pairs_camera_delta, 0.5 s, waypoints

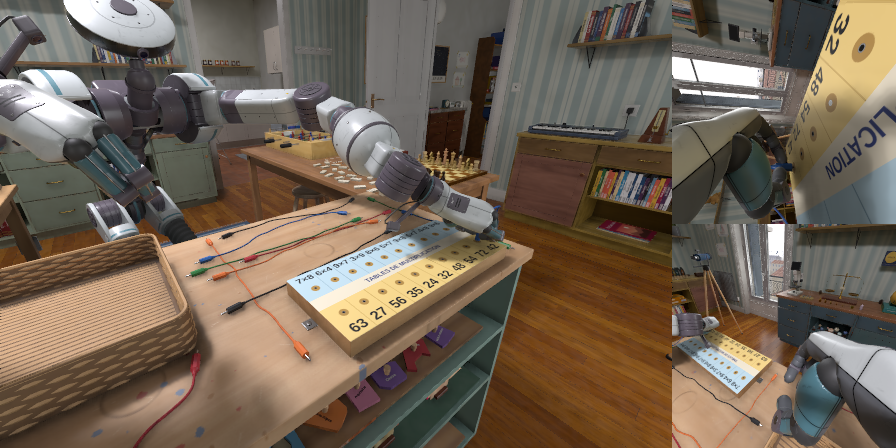R -259 -35 401, 30 63 72, 81 22 -54, 11, tips 24 36 133, 26 81 135, 8 54 93. L 339 23 712, 58 37 72, -72 -17 67, 0, tips 20 -44 133, 29 -69 136, 9 -56 79. Camera 372, -2 -91 -41

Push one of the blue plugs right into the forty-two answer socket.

R: position x=+2 y=+2 z=+0 rotation rx=-0.1 ry=-0.2 rz=-0.1 grip=-1 thumb thumb_x=+0 thumb_y=+0 thumb_z=+0 index index_x=+0 index_y=-1 index_z=+0 middle middle_x=-1 middle_y=+0 middle_z=+0 | L: position x=+1 y=+13 z=+6 rotation rx=+0.3 ry=+0.0 rz=+0.2 thumb thumb_x=+4 thumb_y=-11 thumb_z=-4 index index_x=+1 index_y=+12 index_z=-6 middle middle_x=+0 middle_y=+0 middle_z=+0
